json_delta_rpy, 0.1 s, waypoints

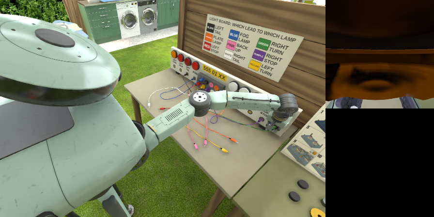R 944 -247 891, 39 0 -92, 0 -100 0, 24. Base. Camera 136 -345 1559, 43 60 -68, 81 -59 -1

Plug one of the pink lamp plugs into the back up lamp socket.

{"arm": {"position": {"x": -15.3, "y": 1.3, "z": 20.0}, "rotation": {"roll": -0.1, "pitch": -0.4, "yaw": 0.3}}, "base": {"forward": -0.5, "left": -0.7, "turn_left": 0.0}}
